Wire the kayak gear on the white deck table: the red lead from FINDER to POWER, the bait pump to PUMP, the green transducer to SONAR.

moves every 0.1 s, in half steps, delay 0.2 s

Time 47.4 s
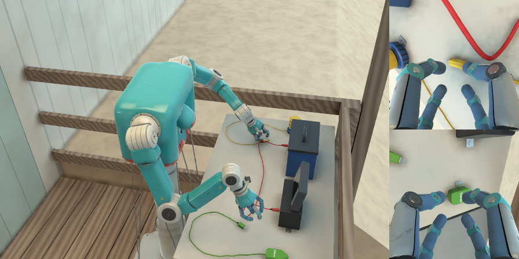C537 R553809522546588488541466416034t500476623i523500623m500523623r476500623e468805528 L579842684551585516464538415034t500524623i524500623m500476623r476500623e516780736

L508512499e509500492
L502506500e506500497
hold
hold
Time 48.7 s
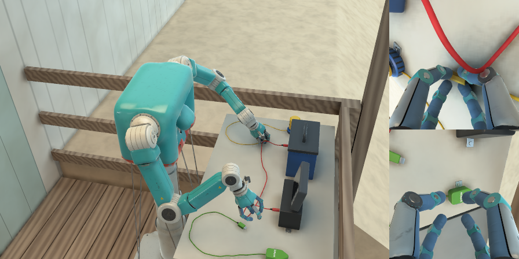C537 R552809522546588488541466415034t500476623i523500623m500523623r476500623e468805528 L582846683551584516464538415015t500516624i512500623m500487624r483500624e519779733

Lt500463467i464500456m500539453r546500449
Li466500460m500536458
Lt500467469i467500461m500536459r545500450
L498498502
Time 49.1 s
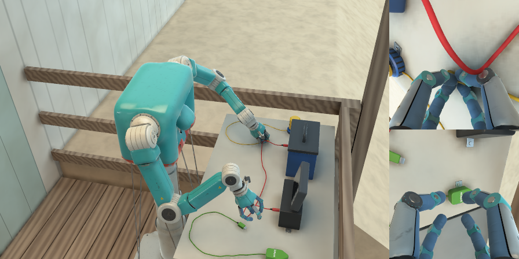C537 R552809522546588488541466415034t500476623i523500623m500523623r476500623e468805528 L582846683551584516464538415003t500511622i503500617m500495618r485500623e519779733

L498492502
L498478502
L498466500
L498466500
L498470500t500468472i468500465m500535463r544500454
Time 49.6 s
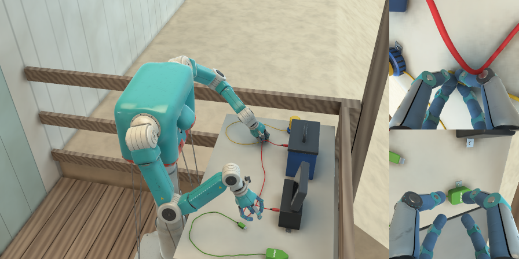C537 R553809522546588488541466416034t500476623i523500623m500523623r476500623e468805528 L582844683551585516464538415002t500510622i503500618m500495618r485500623e519779734

L498482500t500472478i473500473m500531472r540500463
L500492500t500475481i475500477m500528476r538500468
hold
hold
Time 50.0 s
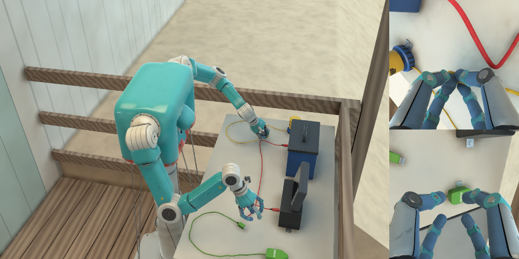C537 R553809522546588488541466416034t500476623i523500623m500523623r476500623e468805528 L582839683551585516464537415003t500511622i503500618m500494618r485500623e520776736

hold
L498498500
L496496499
L479486496500504500500
L461474489500508500500
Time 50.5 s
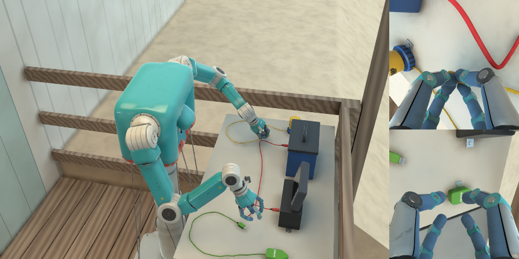C537 R553809522546588488541466416034t500476623i523500623m500523623r476500623e468805528 L582839683551585516464538415003t500511622i503500618m500494619r485500623e520776736

L447466475502516500500
L440464458502524498500
L446470436500530498500
L457478420500532500500
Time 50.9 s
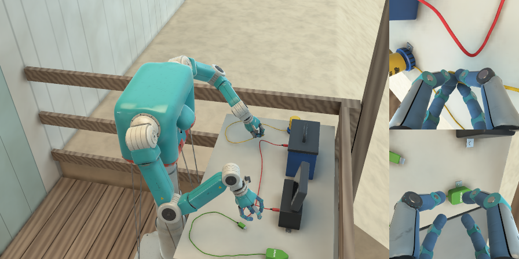C537 R552809522546588488541466416034t500476623i523500623m500523623r476500623e468805528 L573833679553584511456538419003t500511622i503500618m500494619r485500623e519775738

L476486411500532500500
L494494408502532500500
L512500406502532500500
L529506410500530500500
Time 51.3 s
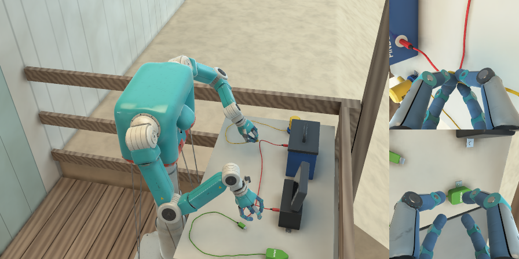C537 R552809522546588488541466416034t500476623i523500623m500523623r476500623e468805528 L566830661554584498438538431003t500511622i503500618m500494619r485500623e521777734

L548512418500524500500
L566514425500514500500
L569512443500506500500t500472477i472500471m500532469r541500461
L564510462t500469473i469500465m500534463r543500455
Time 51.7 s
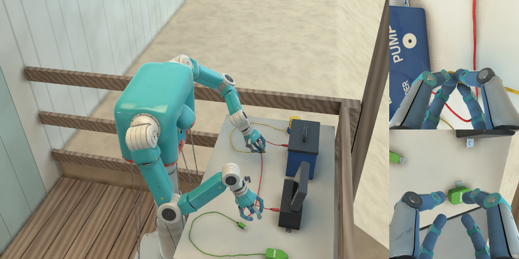C537 R552809522546588488541466416034t500476623i523500623m500523623r476500623e468805528 L574832642553584488426539445003t500511622i503500618m500494619r485500623e530779720

L547508479t500467469i467500460m500537458r545500449
L532504488t500468472i469500464m500535462r544500453
L515500495t500471476i471500470m500533468r542500460
Lt500475481i476500477m500529476r538500468
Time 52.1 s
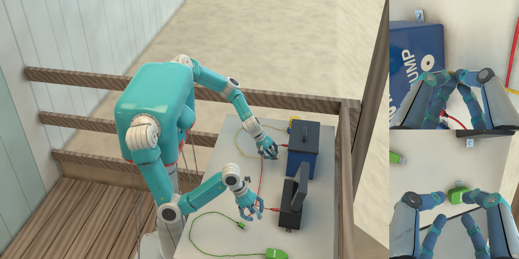C537 R553809522546588488541466416034t500476623i523500623m500523623r476500623e468805528 L587835634553584487425539446003t500510622i503500618m500494618r485500623e536778709

hold
L498498502i475500477m500529475
hold
hold
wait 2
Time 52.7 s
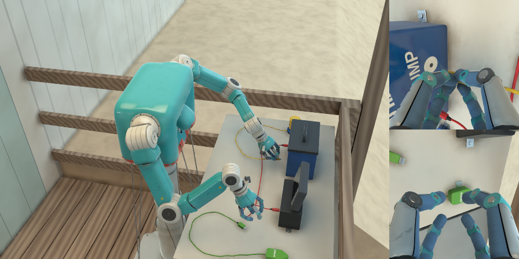C537 R553809522546588488541466416034t500476623i523500623m500523623r476500623e468805528 L588835633553584487425539446003t500511622i503500618m500494619r485500623e537778707

L504498499500504500500
L508498499500508500500
L509498496500508498500
L509500496500508498500
L508500497500508500500
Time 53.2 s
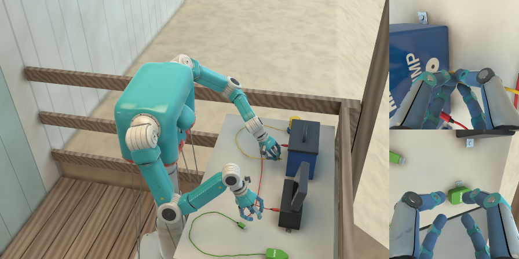C537 R553809522546588488541466416034t500476623i523500623m500523623r476500623e468805528 L590835633552584485423539449003t500511622i503500618m500494619r485500623e537777708

L509498496500508500500
L509498496500510500500
L510498498500508500500
L510496498
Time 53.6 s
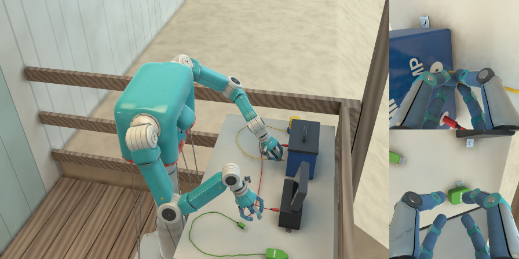C537 R553809522546588488541466416034t500476623i523500623m500523623r476500623e468805528 L592836632552584482421539453003t500511622i503500618m500494619r485500623e538776707

L509496496500502500500
L509498496
L508498497
L508496497
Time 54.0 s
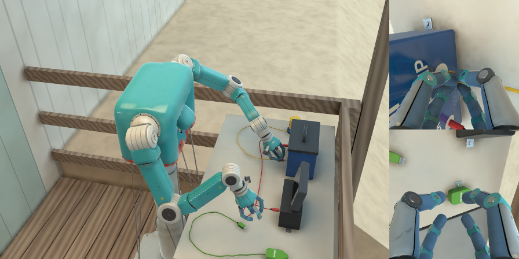C537 R553809522546588488541466416034t500476623i523500623m500523623r476500623e468805528 L594836632551584480419539457003t500511622i503500618m500494619r485500623e539775707

L510496498t500473479i474500474m500531472r540500465
L513496496t500470475i471500468m500533466r542500458
L515496495t500468471i468500462m500536460r544500452
R500498500 L518496497t500467469i467500460m500537458r545500449
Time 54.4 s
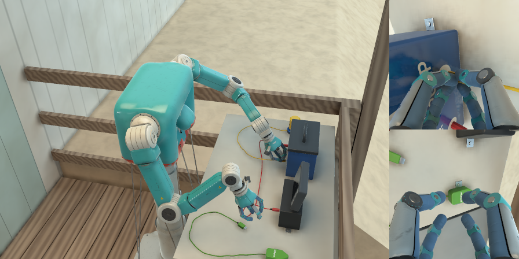C537 R552809522546588488541466416034t500476623i523500623m500523623r476500623e468805528 L596836631551584480419539457003t500511622i503500618m500494619r485500623e540775706

L520496497
L521496494
L519498495
hold
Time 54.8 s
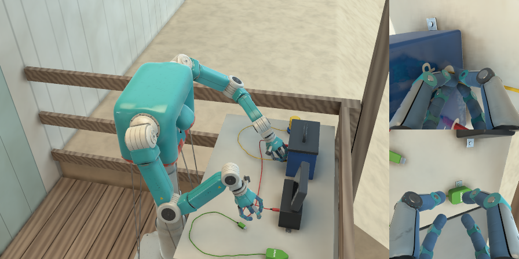C537 R552809522546588488541466416034t500476623i523500623m500523623r476500623e468805528 L597836631550584480418539457003t500510622i502500618m500494618r485500623e541774704

hold
hold
L512498498
L504498499
L498498502
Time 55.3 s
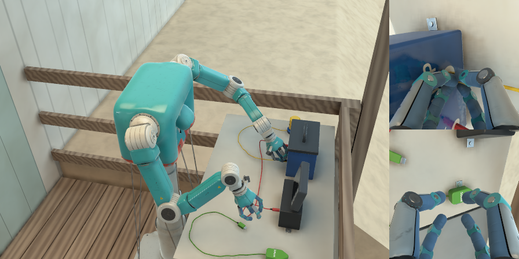C537 R552809522546588488541466416034t500476623i523500623m500523623r476500623e468805528 L597836630550584481418538457003t500510622i502500618m500494618r485500623e541774704

L494498503
hold
Lt500469473i470500466m500534464r543500455
Lt500467469i468500460m500537458r545500449
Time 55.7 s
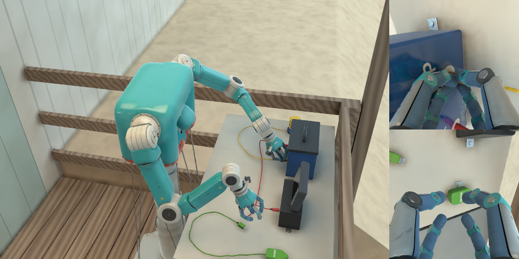C537 R553809522546588488542466415034t500476623i523500623m500523623r476500623e468805528 L597836631551584480419539457003t500510622i502500618m500494618r485500623e541774705

hold
R498498502t500501500i499500500r501500500 Lt500468470i468500461m500536459r545500450
R504500511t500506498i492500497m500493497r508500497 Lt500476480i476500475m500528474r538500466
R510504523500500498500t500501500i499500500m500499500r501500500 L496500501t500495495i499500497m500505496r515500490
R515506536 Lt500511501i519500505m500485504r494500500
R516508546500500498500t500498501 L496498501t500514502i521500505m500483504r491500500
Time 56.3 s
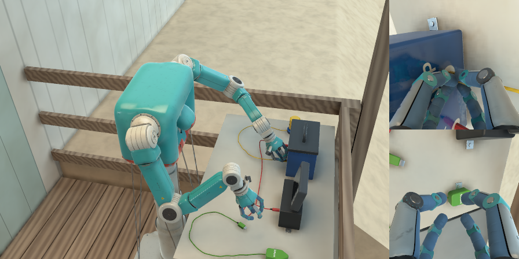C537 R553810523546588488541466416028t500479622i520500622m500521622r479500622e469805528 L597836631551583480419539457003t500511622i502500618m500494619r485500623e540774705

R519508547499500496500 L494498503t500515503m500483504r490500501
R521508549499500496500 L496496503m500483504r491500501
R521508549499500496500i501500500 L497490505t500502500m500485503r497500500
R521508549 L493484505t500499500m500486503r501500500
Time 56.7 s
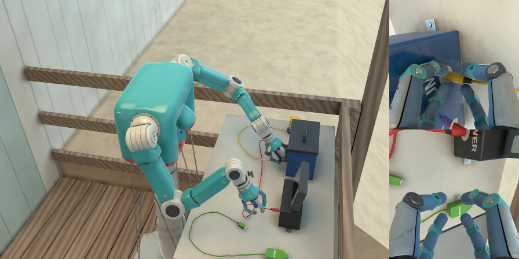C537 R557811532548587487541465416031t500477623i522500623m500522623r477500623e471806534 L596836631551584480419539457025t500523623i520500622m500485621r478500623e540774705

R521508549499500496500 L485476509t500498500m500488503r502500500
R521508547 L476468512m500491502
R521512547499500496500 L461454523m500501500
R522514543 L453442531m500506499
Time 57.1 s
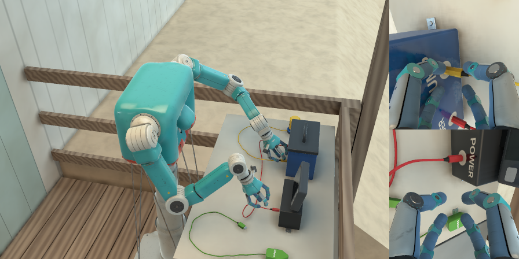C537 R563814544551585487540463416031t500477623i522500623m500522623r477500623e473806540 L593833632551584480419539457041t500525623i524500623m500470624r476500623e540774708

R522516535500500498500e512494512 L448434542500500502500m500507499
R521518527 L446428548501500504500m500505499e486470559
R517518515 L447424554503500506500m500503499
R509514506 L449426556503500508500
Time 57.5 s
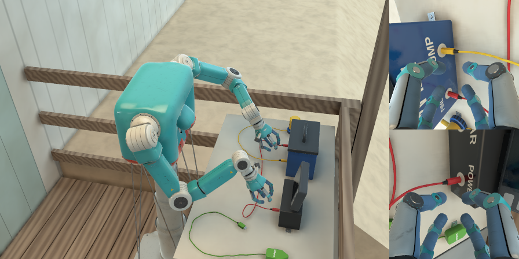C537 R568818552552584486539462416031t500477623i523500623m500522623r477500623e476805544 L583820640550584480419539457037t500524623i524500623m500474624r476500623e539769718

L456432552503500506500
R500500498 L463444545501500506500
L474456535501500504500
L482470526503500504500
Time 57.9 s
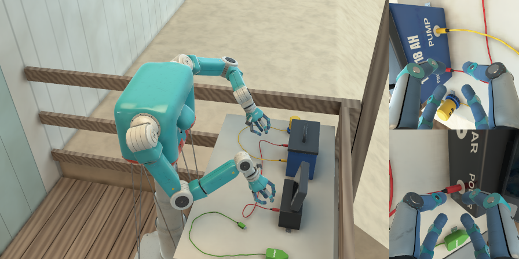C537 R570821554552584486539462416031t500477623i523500623m500522623r477500623e477805545 L573805652547587482417536458035t500524623i524500623m500476623r476500623e535760731

L490484512
hold
hold
R510516498
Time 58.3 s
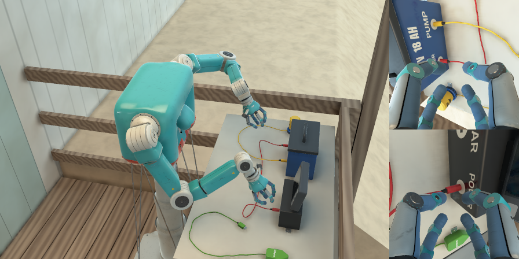C537 R570821554552584486539462416031t500477623i523500623m500522623r477500623e477805545 L570800656545588482416534458035t500524623i524500623m500476623r476500623e534754736

R521536494498498498500
R525540493
R523536494
R519528495
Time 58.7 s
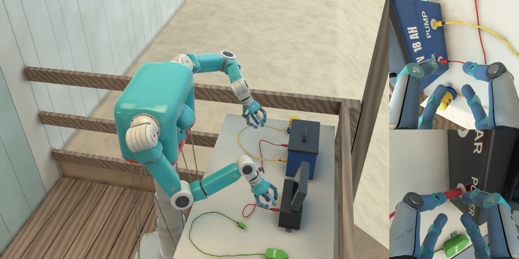C537 R573826553553584486540461417031t500477623i523500623m500522623r477500623e477805545 L570800656545588483416534458035t500524623i524500623m500476623r476500623e534754736

R514518498
R508508499
R504504499
Rm500501501
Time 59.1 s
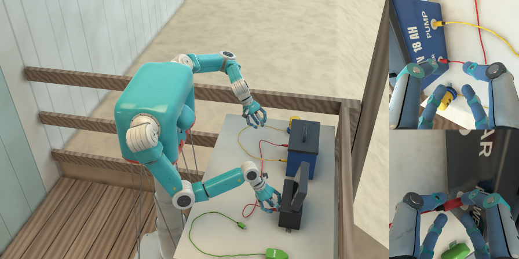C537 R577832552553584486540461417031t500477623i521500623m500522623r477500623e479804545 L570800656545588483416534458035t500524623i524500623m500476623r476500623e534754736

Ri502500501m500502501
Ri503500501
Rm500503501
Rt500504500i498500501m500497501r504500500
Rt500512500i490500501m500489501r512500500
Rt500512500i489500501m500489500r512500500
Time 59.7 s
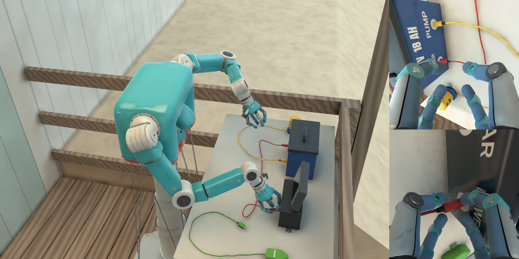C537 R577833552553583486540461417030t500477623i521500622m500521623r477500623e479804545 L570800656545588483416534458035t500524623i524500623m500476623r476500623e534754736

Rt500509495i487500493m500486492r514500493
Rt500518486i474500479m500473478r529500478
Rt500528475i466500463m500466463r540500459
Rt500530473i469500464m500469465r541500455
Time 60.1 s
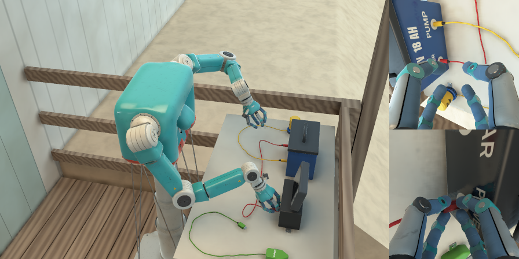C537 R578833552553584486540461417011t500485624i511500623m500510622r484500624e479804545 L570800656545588483416534458035t500524623i524500623m500476623r476500623e534754736

Ri470500466m500470467
Ri470500467
hold
hold
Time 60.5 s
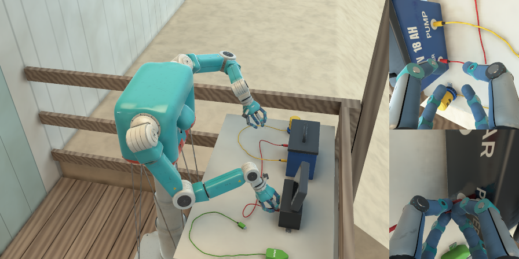C537 R578833552553584486540461417002t500488620i505500616m500504616r486500622e479804545 L570800656545588483416534458035t500524623i524500623m500476623r476500623e534754736

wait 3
R502496500
R506496499
R510496498
R511496496
R515496495
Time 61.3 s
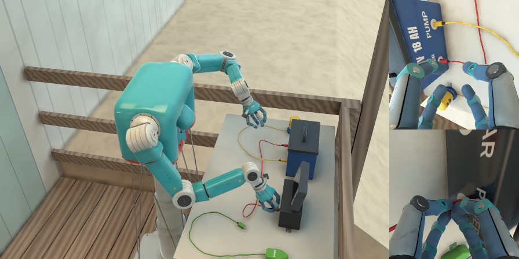C537 R578833552552584486540461417002t500488620i505500616m500504616r486500622e480803545 L570800656545588483416534458035t500524623i524500623m500476623r476500623e534754736

R515496495
R518496497
hold
hold
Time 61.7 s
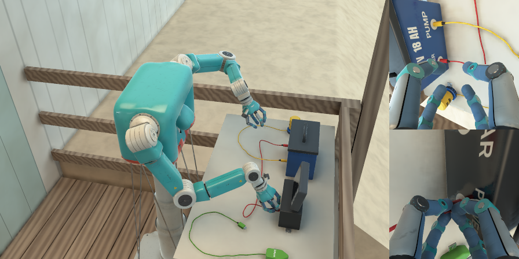C537 R578833551552584486540462417002t500488620i505500616m500504616r486500622e481803545 L569799656545588483416534458035t500524623i524500623m500476623r476500623e534754736

R510496498
R504496499
R500496500
R498496500
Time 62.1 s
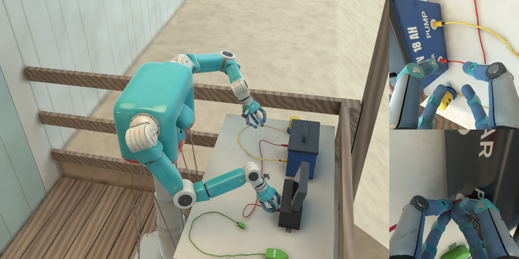C537 R578833551552584486540461417002t500488620i505500616m500504616r486500622e481803545 L570800656545588483416534458035t500524623i524500623m500476623r476500623e534754736

R496496501
hold
hold
hold
